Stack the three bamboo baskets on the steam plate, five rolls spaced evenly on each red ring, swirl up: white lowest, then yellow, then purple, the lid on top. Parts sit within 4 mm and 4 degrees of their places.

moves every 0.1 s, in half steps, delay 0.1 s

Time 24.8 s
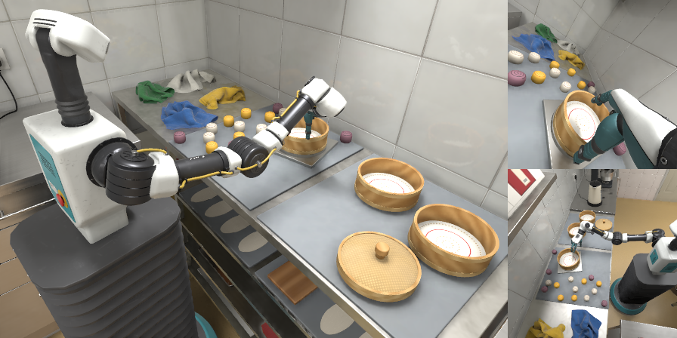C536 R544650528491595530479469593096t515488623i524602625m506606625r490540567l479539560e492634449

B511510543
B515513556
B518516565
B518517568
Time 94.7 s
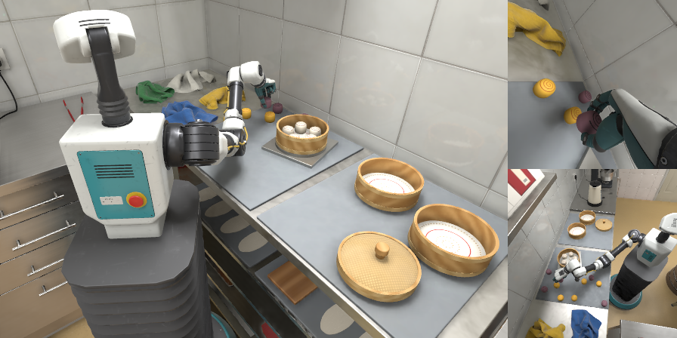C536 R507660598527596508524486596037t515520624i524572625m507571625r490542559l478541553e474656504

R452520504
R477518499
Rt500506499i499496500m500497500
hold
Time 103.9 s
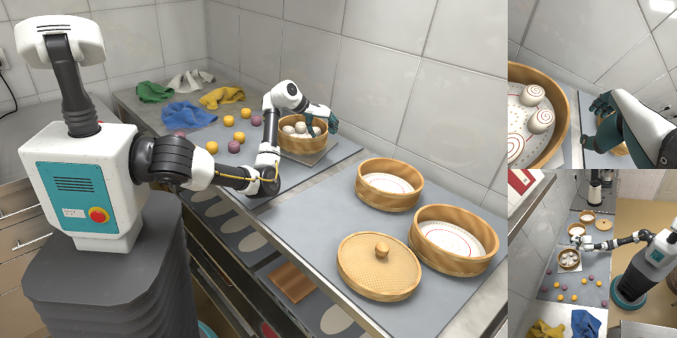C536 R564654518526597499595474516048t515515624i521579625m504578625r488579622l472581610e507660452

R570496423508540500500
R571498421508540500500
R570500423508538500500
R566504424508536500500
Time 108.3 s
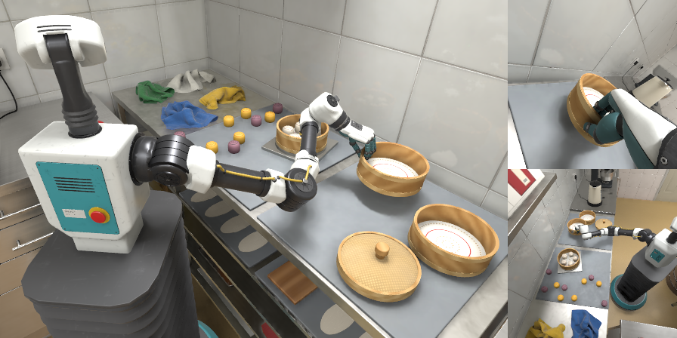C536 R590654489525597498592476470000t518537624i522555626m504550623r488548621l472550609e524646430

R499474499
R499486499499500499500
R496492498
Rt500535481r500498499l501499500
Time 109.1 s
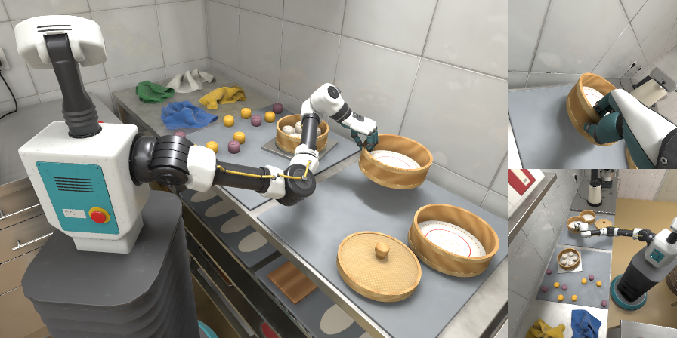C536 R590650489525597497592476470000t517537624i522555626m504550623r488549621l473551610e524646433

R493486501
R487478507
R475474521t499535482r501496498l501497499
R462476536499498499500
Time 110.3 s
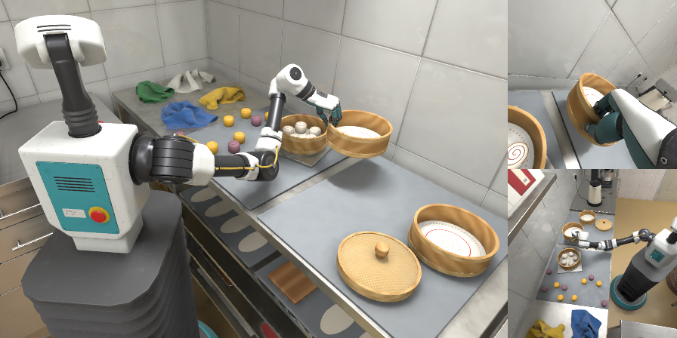C536 R562642520526597499595474483000t517537624i522555626m504550623r488548621l473551609e498653470

R416486583500488497500
R416486583500488497500
R416486583499488499500t498535482i497474487r500497498l500498499
R416488583500488497500
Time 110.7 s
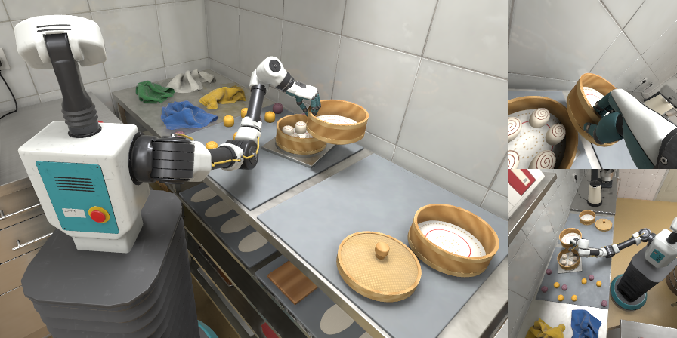C536 R546640537527596501596473491000t517537624i522555626m504550623r488548621l473551609e483650482

R420492578500488497500
R424496574501488499500
R433502566501490499500
R440508556500492497500
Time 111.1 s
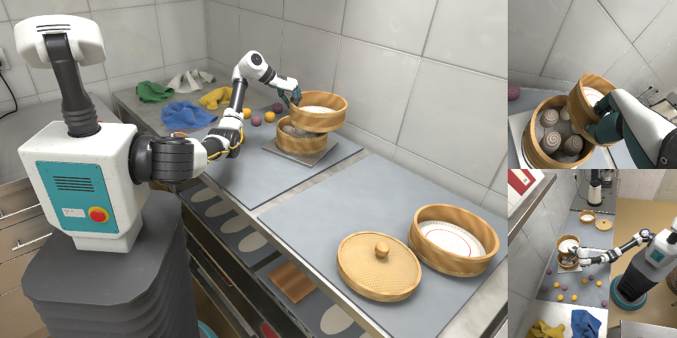C536 R531640552527596504596473498000t517537624i521555626m504550623r488548620l472551609e470645489

R454516544499494499500
R464520532
R478524518
R489524505501498499500
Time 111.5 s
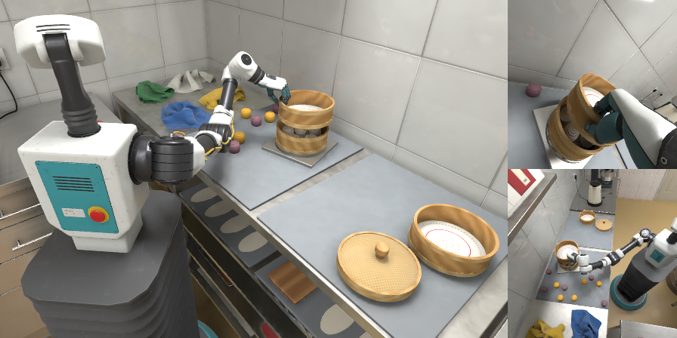C536 R524644560527596504596472500000t517537624i521555626m504550623r488548620l472551609e465643491

R494516500
hold
Rt497534482i498473487r501497499l501498499
hold
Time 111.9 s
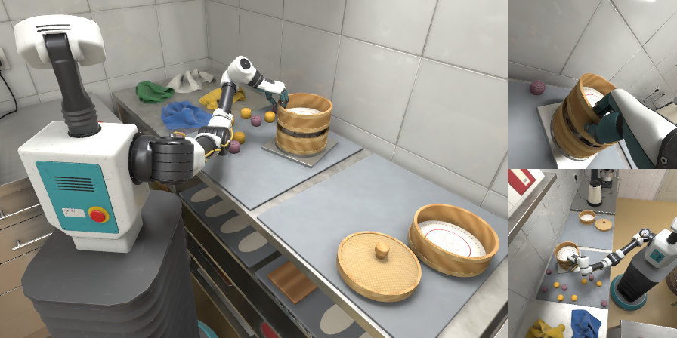C536 R524647560528596504596472501000t516537624i521555626m504550623r488548621l472551609e465645490

hold
hold
R497506497501500499500
R497514497503500500500
R497518497
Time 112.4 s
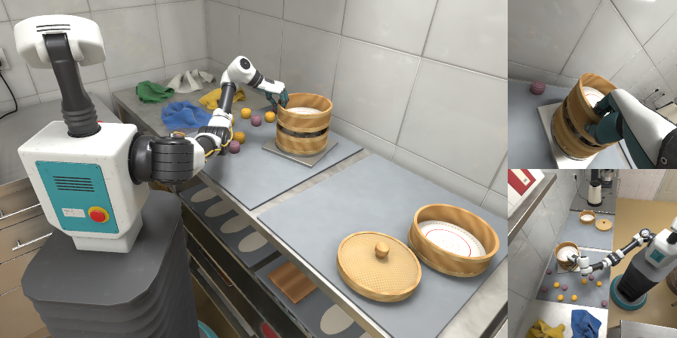C536 R524648560528596505596472501000t516537624i520554626m504550623r488548621l472551609e465647490

R497512497
R497508497
R497508497
R497508497
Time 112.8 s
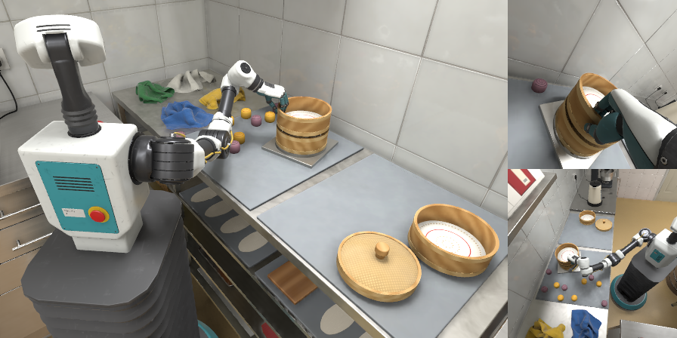C536 R524651560527596506596473501000t516537624i520555626m504550623r488548621l472551609e465648489

R497506497
R497502497
hold
hold
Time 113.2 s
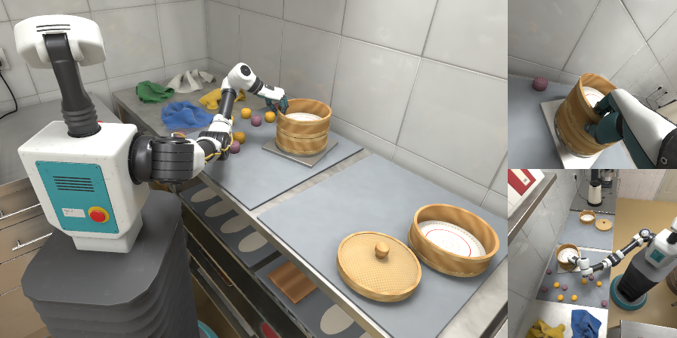C536 R524653560527596506596473501000t516537624i520555626m504550623r488548621l472551609e465649489

hold
R497496497500500500500t498518493i499486495m500497499r500499499l501499500
Rt500499500i500499500m500499500r500499500l500500501
Rt500498500i500502500m500502500r500502500l500502500
Rt500497500i500506500m500504500r500505500l500503500
Rt499492500i500512499m500508500r500511500l499516500
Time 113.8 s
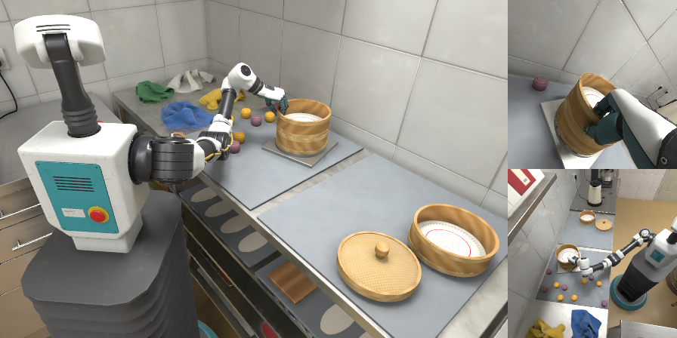C536 R524653560527596506596473501004t516534624i520556627m504551624r488549621l472552610e465649489

Rt499489500i501512499m500514501r500516501l499513500
Rt499494500i501507499r500512501l500508499
Rt500499500i501501499r500507500l501505499
Rt500502500i500499500m500503501l501504500
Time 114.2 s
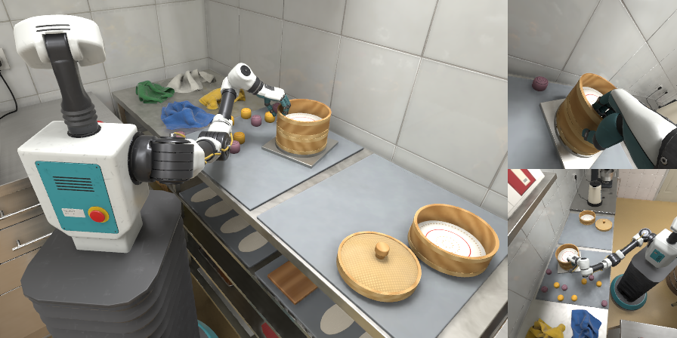C536 R524653560527596506596473501026t515525624i521568625m504565624r488565622l472565609e465649489

Rr499501500
R496494498
R497490497
R497478497
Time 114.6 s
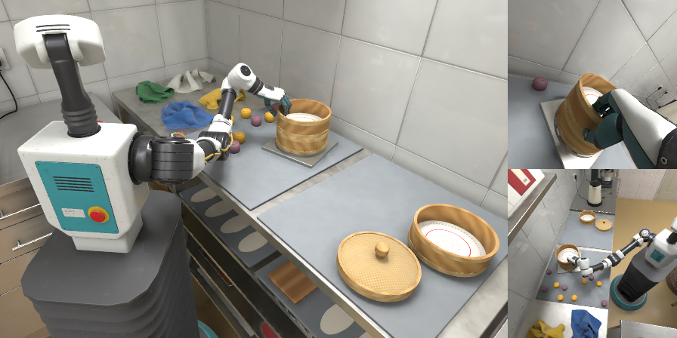C536 R524653560527596506596473501024t515527624i521567626m504566625r487566622l473569609e465649489

R497466497
R497448497
R497430497
R497420497
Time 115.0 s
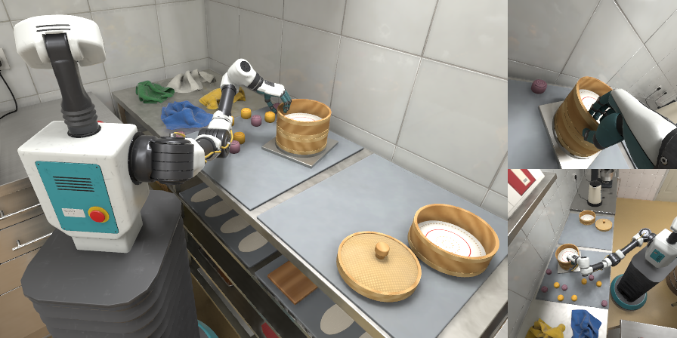C536 R524646560527596506596473501024t515527624i521567626m504566625r487566622l473569609e465644491

R499430499
R497452497
R497474497
R497488497
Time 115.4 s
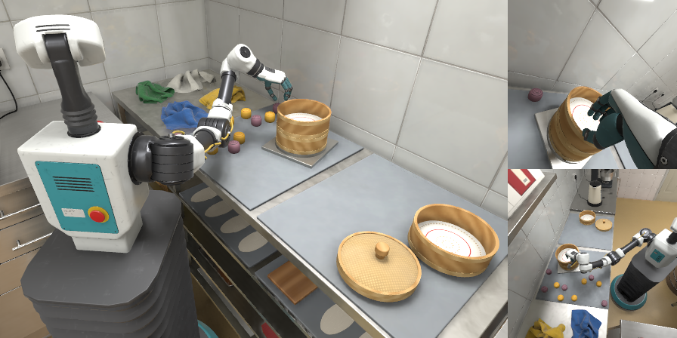C536 R524635560527596506596473501024t515527624i521567626m504566625r487566622l473569609e465638493

hold
hold
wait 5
Rt500499500i500502500
Rt499491502i501511502m500506501r501496497l500499500
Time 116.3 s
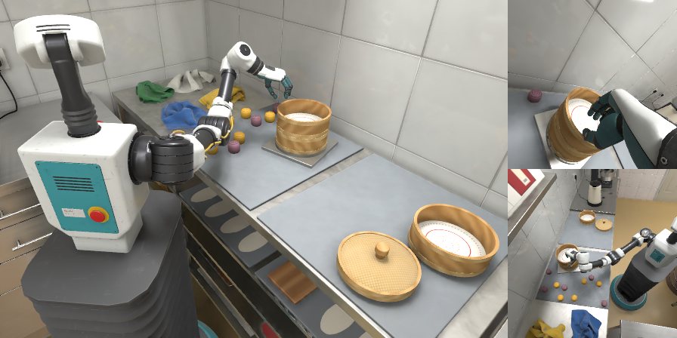C536 R524634560527596506596473501025t515527624i521567626m504566625r487566622l473569609e465638493

Rt499477502i502525502m500520502r502482485l503487495
Rt500468500i502529500m501530502r502472464l506473479
Rt501470497i502526497m502530500r502480455l506472461
Ri501515496m502521497r501493464l502485461
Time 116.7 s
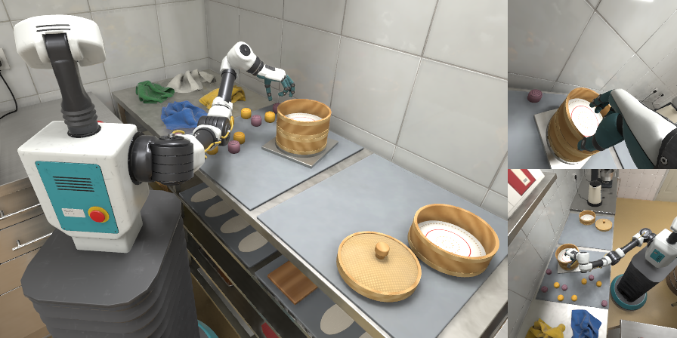C536 R524634560527596506596473501086t515496625i523599626m505596628r489539586l478541587e465638493

Ri501507498r500500484l500497474
Rr500502494l500501489
Rm500501500r500501496
Rr500501497l501500498
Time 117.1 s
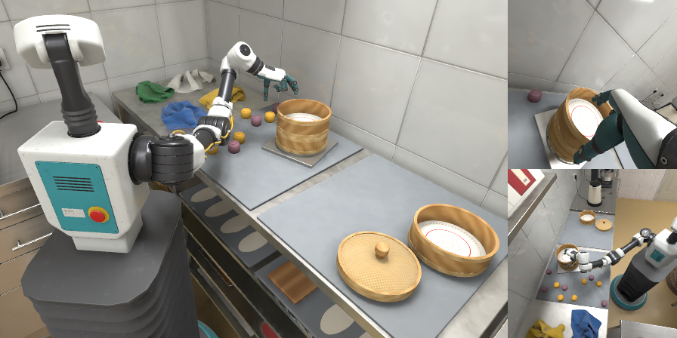C536 R524634560527596506596473501096t515488623i524606624m506606625r490540567l478538561e465638493

R489500497t500516501i500489501m500487500l501501499
R476506498i500488501m500488500
R452516499496500501500t500514500i500488500m500488500
R431526500490498504500t500510500i500489500m500488500
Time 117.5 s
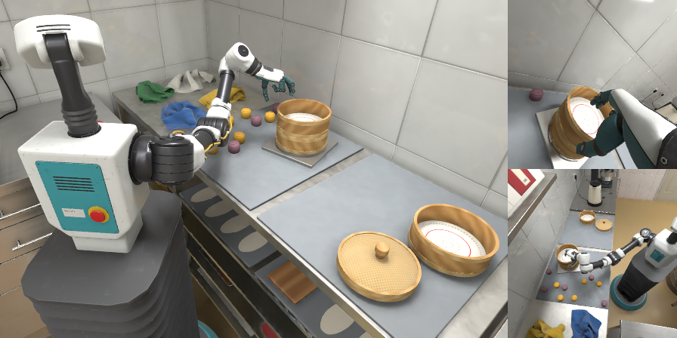C536 R521636560527596506596473501077t515502624i524594626m506595625r490540566l479539560e464639493

R409538500484496507500t500503500i500499500m500494500
R400548501481494507500t500514500i500496500m500495500r500500499l500500499
R395556503480494505500t500502500i500496500m500497500r501500500
R401562503481494507500i500496500r501500500
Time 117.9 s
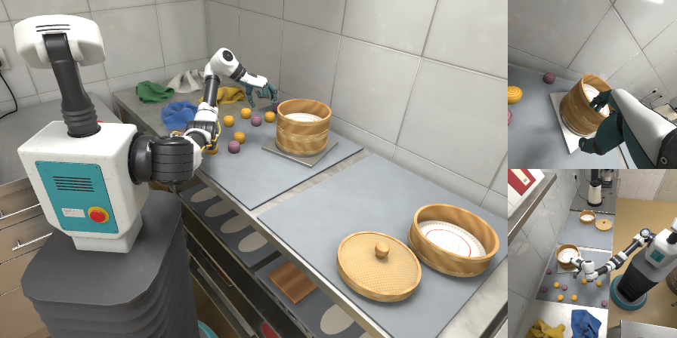C536 R502646561523597495597478507057t515514624i524587626m506586625r490540566l479539559e452643493

R411566502481496507500i500497500r500500501
R425570499483496508500r499500500
R442572500484496507500
R456574500486496505500
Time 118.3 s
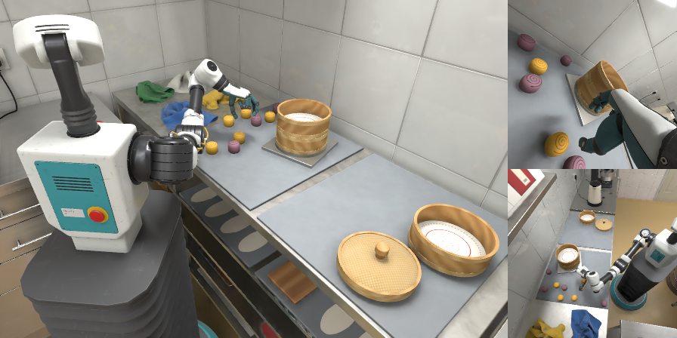C536 R487660561519597484598483512059t515510624i524584626m506584625r490540566l479539559e444646492

R470568501489496503500l500500501
R483560500491498503500
R493538498
R497520497
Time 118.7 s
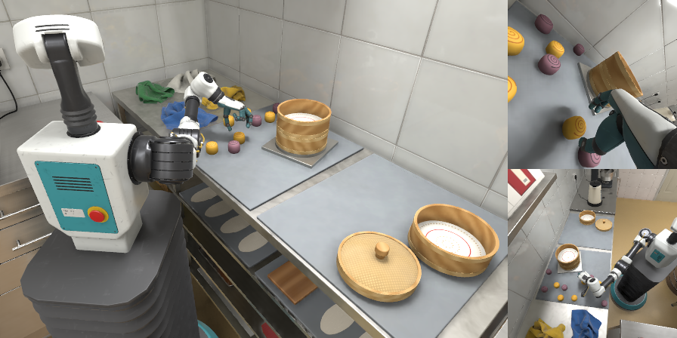C536 R483672561517596478598486515059t515510624i524584626m506584625r490540566l479539560e442648490

hold
hold
hold
R499506499500498500500
R499520499
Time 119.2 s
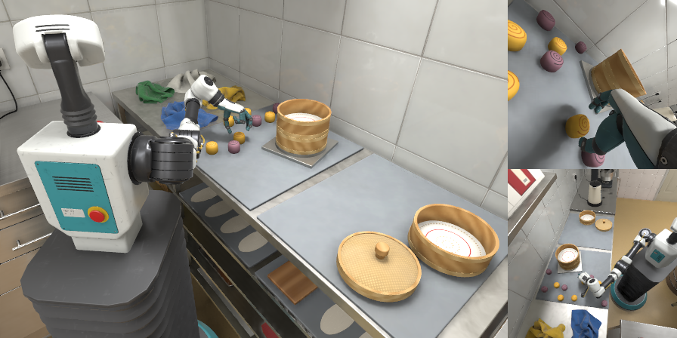C536 R483673561517596478598486515059t515510624i524584626m506584625r490540566l479539560e442649490

R499534499
R497536497
R497530497
R497522497
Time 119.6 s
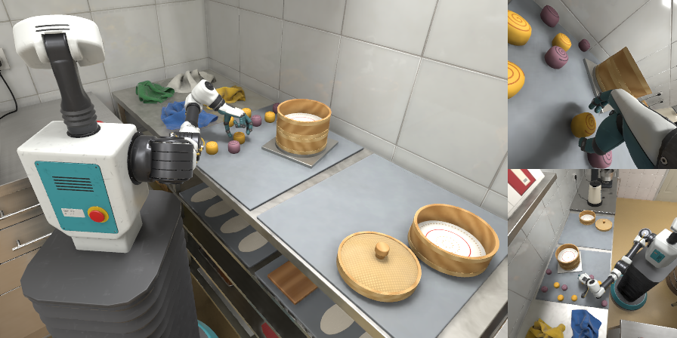C536 R483680561517596478598486515059t515510624i524584626m506584625r490540566l479539560e442652489

R499508499
hold
hold
R497496497
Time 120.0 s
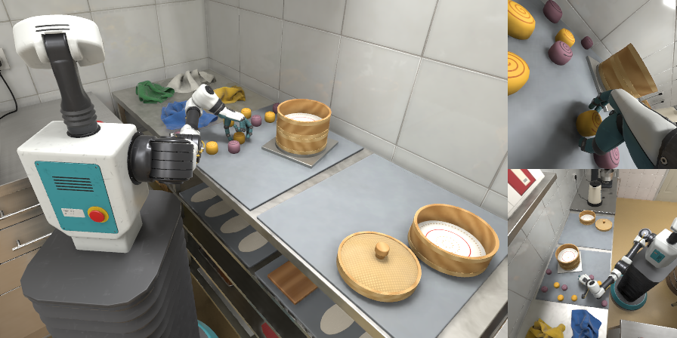C536 R483682561517596478598486515059t515510624i524584626m506584625r490540566l479539560e442652489

hold
R497498497t500505500i500495500m500495500
hold
R497500497t500505500i500495500m500495500
Rt500504500i500495500m500495500
Rt500504500i500495500m500495500
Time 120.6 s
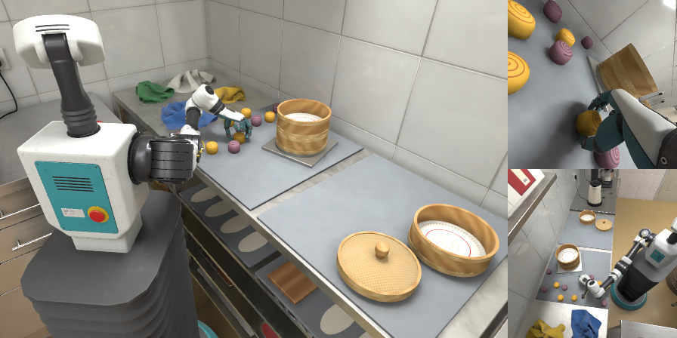C536 R483683561517596478598486515049t515515624i524578626m506579625r490540566l479539560e442652488

Rt499504500i500495500m500495500
Rt500501500i500499500m500499500
Rt500505499i500498499m500499499r500500499l500500498
Rt501507499m500499499r500500497l501500497
